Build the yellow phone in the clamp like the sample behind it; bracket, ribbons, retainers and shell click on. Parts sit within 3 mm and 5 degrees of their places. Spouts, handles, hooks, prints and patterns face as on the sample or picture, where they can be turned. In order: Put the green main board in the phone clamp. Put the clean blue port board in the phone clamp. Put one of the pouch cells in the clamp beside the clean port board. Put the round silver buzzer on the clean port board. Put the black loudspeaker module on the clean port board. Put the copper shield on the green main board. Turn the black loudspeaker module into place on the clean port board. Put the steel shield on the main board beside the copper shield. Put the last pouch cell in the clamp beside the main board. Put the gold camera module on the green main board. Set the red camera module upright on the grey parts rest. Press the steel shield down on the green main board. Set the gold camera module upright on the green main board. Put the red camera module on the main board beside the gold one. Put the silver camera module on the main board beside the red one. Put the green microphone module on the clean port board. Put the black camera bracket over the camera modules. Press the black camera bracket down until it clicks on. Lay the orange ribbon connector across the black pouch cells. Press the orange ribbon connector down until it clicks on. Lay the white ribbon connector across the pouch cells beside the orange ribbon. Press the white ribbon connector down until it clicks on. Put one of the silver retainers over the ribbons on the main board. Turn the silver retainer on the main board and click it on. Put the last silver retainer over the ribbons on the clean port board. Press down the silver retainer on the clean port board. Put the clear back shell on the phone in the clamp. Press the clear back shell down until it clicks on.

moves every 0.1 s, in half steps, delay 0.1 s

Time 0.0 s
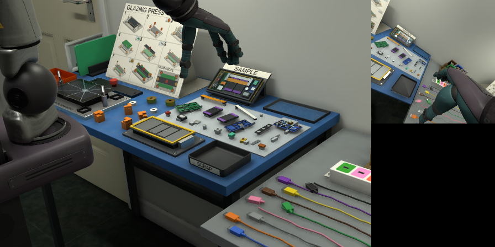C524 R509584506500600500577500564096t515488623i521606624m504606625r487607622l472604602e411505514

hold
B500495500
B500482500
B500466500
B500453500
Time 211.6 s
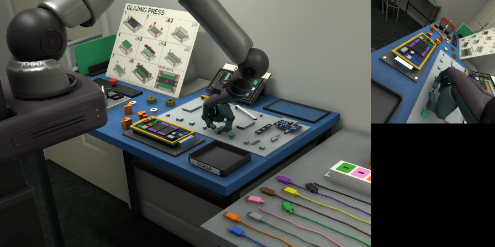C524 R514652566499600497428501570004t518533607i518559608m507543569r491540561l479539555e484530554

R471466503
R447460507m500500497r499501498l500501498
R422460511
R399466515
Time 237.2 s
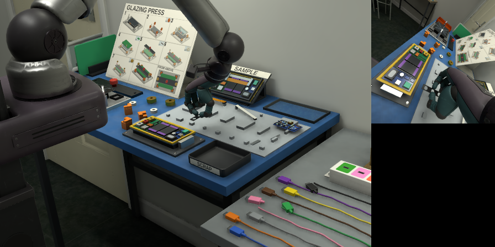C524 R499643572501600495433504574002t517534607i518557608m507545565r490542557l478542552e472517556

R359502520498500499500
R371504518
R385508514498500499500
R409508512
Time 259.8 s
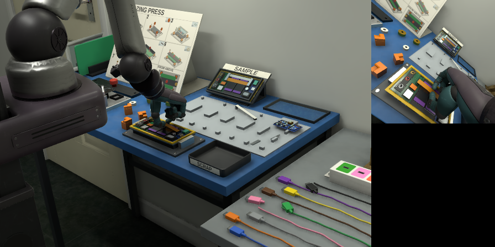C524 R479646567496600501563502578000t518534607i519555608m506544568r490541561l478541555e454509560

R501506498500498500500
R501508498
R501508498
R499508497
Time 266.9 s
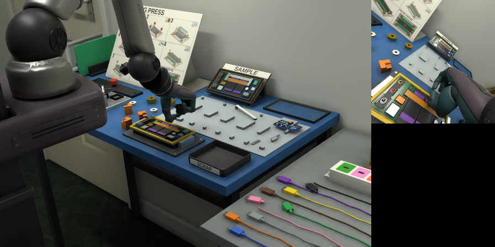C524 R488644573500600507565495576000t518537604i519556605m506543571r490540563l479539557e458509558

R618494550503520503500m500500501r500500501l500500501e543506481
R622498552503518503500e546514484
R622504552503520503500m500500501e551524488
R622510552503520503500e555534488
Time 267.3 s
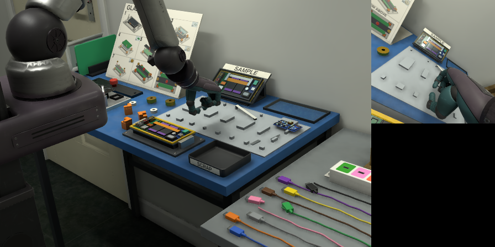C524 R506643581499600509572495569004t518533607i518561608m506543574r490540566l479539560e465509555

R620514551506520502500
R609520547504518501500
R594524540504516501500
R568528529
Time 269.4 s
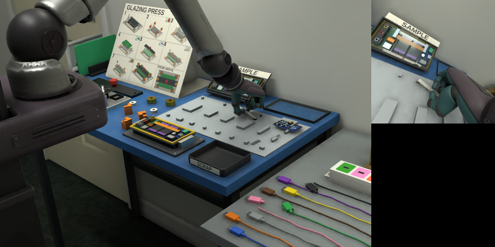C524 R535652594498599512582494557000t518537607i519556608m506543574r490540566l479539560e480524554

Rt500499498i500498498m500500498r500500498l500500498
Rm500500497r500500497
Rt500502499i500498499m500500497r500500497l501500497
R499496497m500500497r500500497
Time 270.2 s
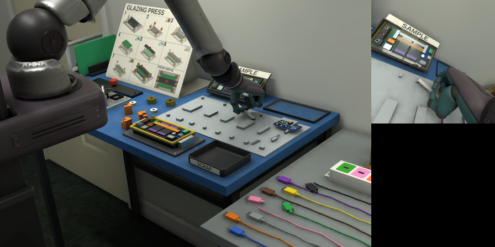C524 R535651594498599512582494557000t518536606i519554607m507544569r490541562l479540556e480523554

R433462468498490499500
R410464460496486501500
R392472451494484500500
R381478445493482502500e442454507
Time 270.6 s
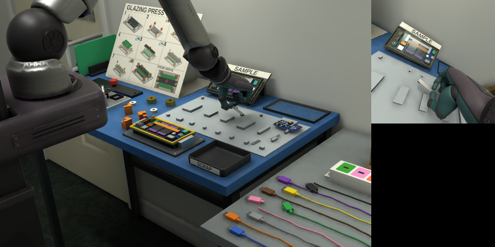C524 R524645589498599511579495561000t518536606i519554607m507543569r490541561l479540555e475516553

R376486443493480502500e441462511
R375490441493480502500e443468512
R374494443494480500500
R377500441494480500500
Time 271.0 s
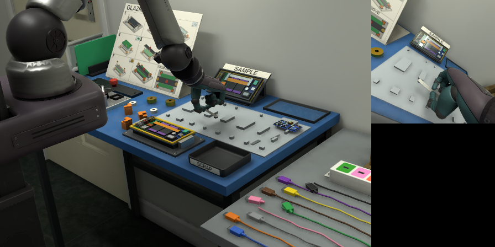C524 R504643580497600506572498569000t518536606i519554607m507543569r490541561l479540555e465509555

R387504447494482500500
R404510453493486502500
R430512464496490501500
R451514476497492501500
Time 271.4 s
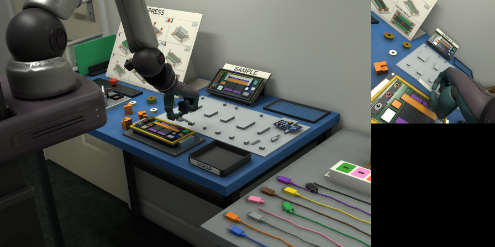C524 R487644572497600503565500576000t518536606i519554607m507543569r490541561l479540555e457507558

R473512486
R486506491
R495502496
hold
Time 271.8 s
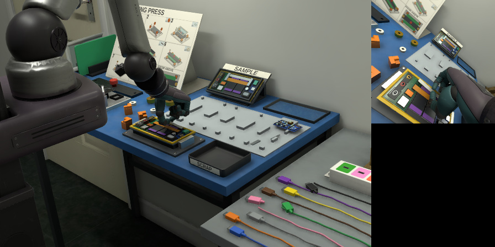C524 R482646570496600502563501578000t518536606i519554607m507543569r490541561l479540555e455509560

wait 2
R501500498500496500500
R503500499500490500500
R503502499500488500500
R503502499
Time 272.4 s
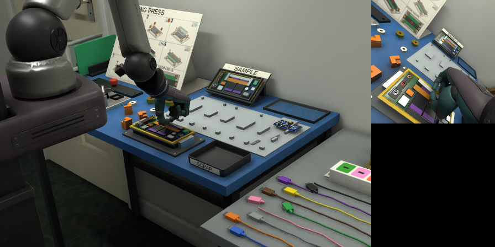C524 R482646570496600502562501579000t518536606i519554607m507543569r490541561l479540555e456509560

R501504498
R501504498
R499504497
R499504497
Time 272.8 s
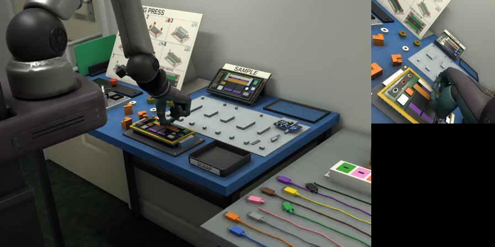C524 R482647570496600501559501581000t518536606i519554607m507543569r490541561l479540555e457510560

R499504497
R501506498
hold
R501498498
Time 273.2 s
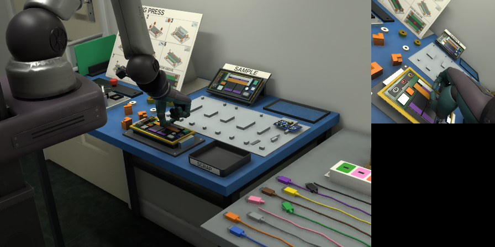C524 R482647570496600501559501581000t518536605i519554607m507543569r490541561l479540555e458510560

hold
hold
hold
hold
hold
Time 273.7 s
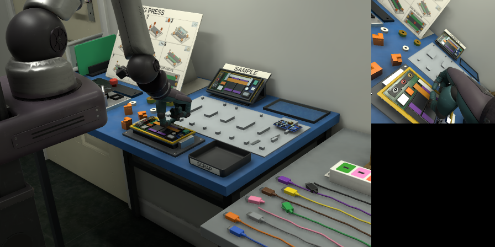C524 R482647570496600501559501581000t518536606i519554607m507543569r490541561l479540555e458510560

Rt500501500i500499500
Rt500500499i500499500
Rt500498500i500502500
Rt500496500i500504500
hold
Rt500499500i499504500m500500502r500500502l500500501
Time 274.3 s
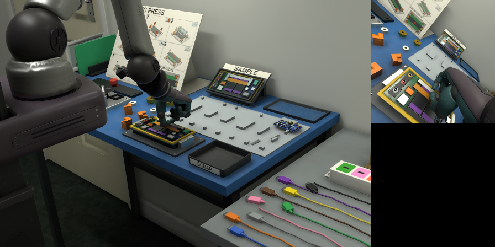C524 R482647570496600501559501581001t518534606i519556607m507543569r490541561l479540555e458510560

R499498497i499503500m500500503l500500502
R499494497t500501500m500500503
R499492497m500500502r500500502l500500502
R499490497t500500501m500500502
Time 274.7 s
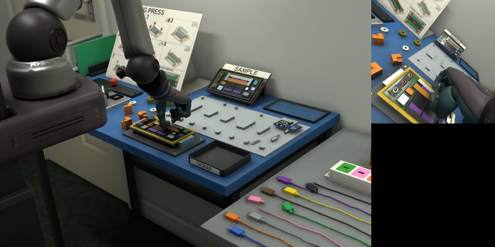C524 R482647570496600501559501581004t518533606i518560607m507543571r490541563l479540557e458510560

R499490497m500500502r500500502l500500502
R501488498503500499500
R504492501503500497500r500499501
R508496507506500494500r500499501l500499501
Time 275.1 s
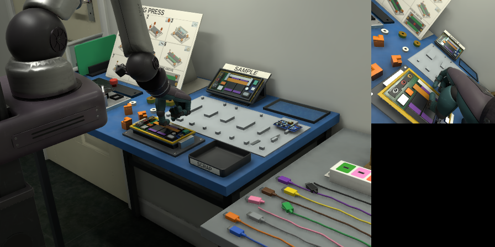C524 R482646570496600502559501581004t517533606i518561607m507543573r490541565l478540559e457508559

R511502510509500493500m499500501
R509504510
R507506505506500496500l501500500
hold
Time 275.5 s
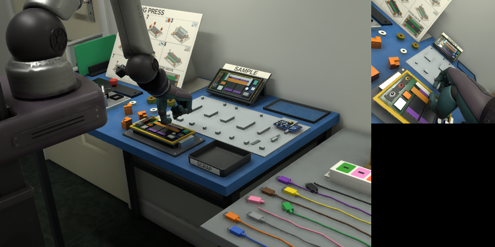C524 R484645572500600505559496581004t517533607i518561607m506543574r490540566l478539560e457510560

hold
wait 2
R501500498
R501504498
R499508497
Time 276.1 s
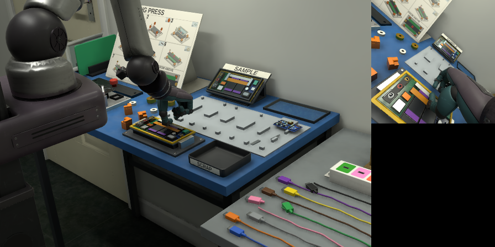C524 R484646573501600507558494581004t517533607i518561607m506543574r490540566l479539560e457511561

R499512497
R497512497
R497514497
R497518497
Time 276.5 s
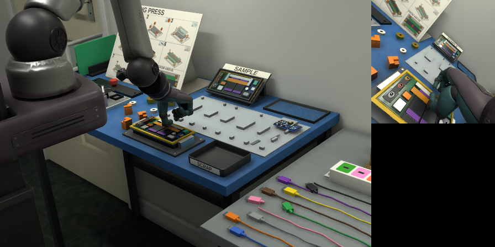C524 R484647572501600506558494581003t517534605i518561607m506543574r490540566l479539560e458512562

R498520499
R498522499
R498524499t501497505
R498528499t501496506
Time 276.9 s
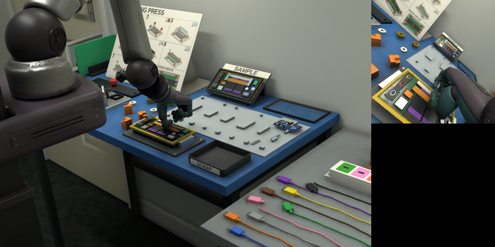C524 R483648572501600506559495581001t517536602i518561607m506543574r490540566l479539560e458513562

R498532499t501495507
R497534501t501493509
R502500501500500500500t502492510
R503500503t502491511
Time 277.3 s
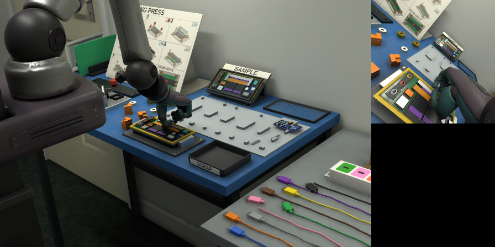C524 R483648572501600506559495581000t517537600i518561607m506543574r490540566l479539560e458514563

Rt502489511
R500508500t502490510
Rt502490508
Rt502490508
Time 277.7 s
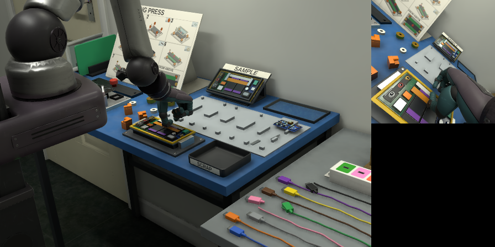C524 R484647572501600506559495581003t517534606i518561607m506543574r490540566l479539560e457512561

hold
R498508499
R498498499
R496494499t502490506
hold
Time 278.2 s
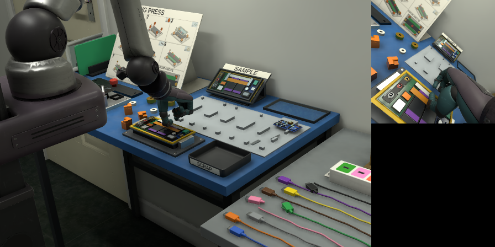C524 R484646573501600506559495581004t518533608i518561607m506543574r490540566l479539560e457511561

Rt501492503
Rt501494501
Rt500495500
Rt500497499
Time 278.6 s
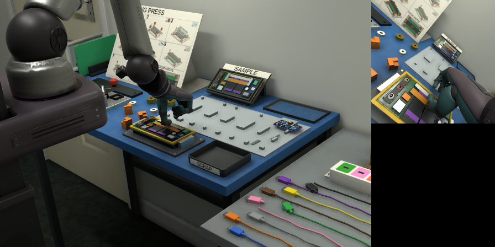C524 R484646573501600506559495581008t519529611i518561607m506543574r490540566l479539560e457510560

R501500496t499490500i499508500
R508494494498502499500t499490500
R522490491497504497500t499491500
R543486486493506491500t499499497
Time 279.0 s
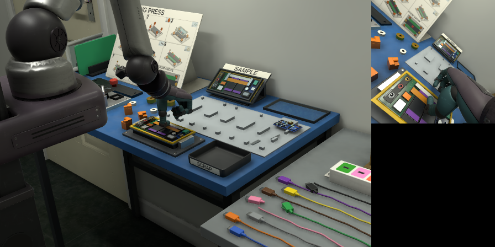C524 R484646572501600506559495581019t518521610i517566607m506543574r490540566l479539560e457511560

R564488480486506486500t499505497
R588490474481508483500t499507497
R604492471476510479500t500505499
R616494465475514476500
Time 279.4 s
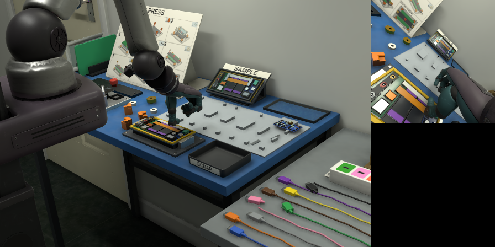C524 R493644570507600499561497579019t517522607i517569607m506543574r490540566l479539560e456509559

R623496465473514474500
R623500463471514473500e482546540
R625504464471514473500e483560547
R625508464471514473500e484574552
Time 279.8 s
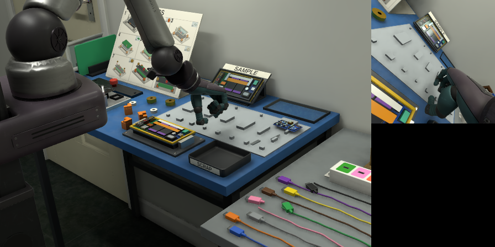C524 R513643564519597484567499575016t517525607i517569607m506543574r490540566l479539560e455512562

R625512464471514473500
R623518463471514473500
R618524466473514474500
R604530469476512477500
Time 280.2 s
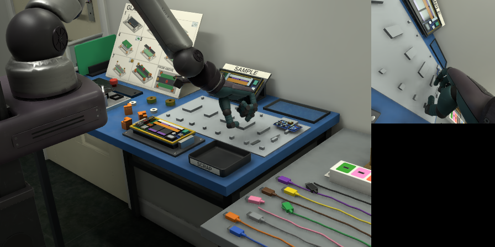C524 R534645558531589467572501569016t517525607i517569607m506543574r490540566l479539560e454524570

R585532475481508481500
R559534483488506487500
R534530487493504491500
R517522493
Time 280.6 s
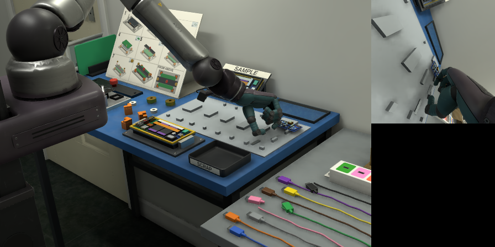C524 R549650553538581455576501565016t517525607i517569607m506543574r490540566l479539560e454541576

hold
hold
hold
hold
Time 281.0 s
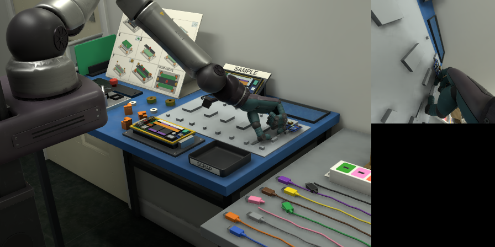C524 R551652552539579453577500564016t517525607i517569607m506543574r490540566l479539560e453547577

hold
R501498498497498501500
R503498499
R503500499
R501502498
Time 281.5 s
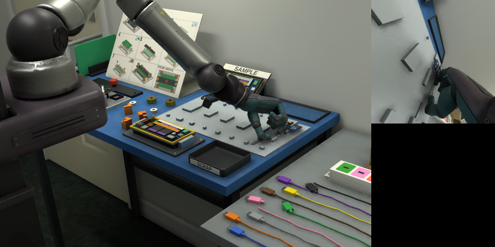C524 R551652553539579453577501564016t517525607i517569607m506543574r490540566l479539560e453547577

R499504497
R499504497
R501504498
R501504498
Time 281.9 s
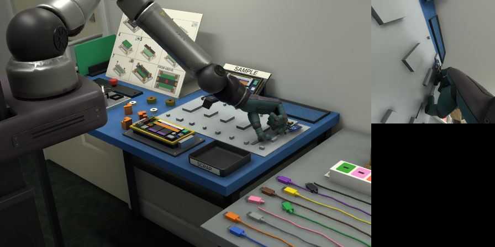C524 R551653553539579453576501565016t517525607i517569607m506543574r490540566l479539560e454547577

Rt500499500
R501498498t500501500i500498500
R499498496t500503499i501496499m501500497r500500498l500500498
Rt500506498i501494498r500500497
R499500496t501506498m500500497l501500497
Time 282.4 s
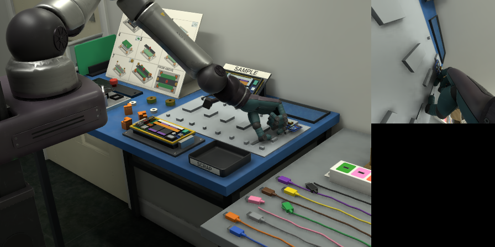C524 R552653553539579453576501565013t517526606i518566607m506543573r491540565l479539559e454547577

Ri501494498m500500497r500500497
Rm500500497r500500497l501500497
Rt500503499i500496499m500500497
Rm500500497r499500497l500500498
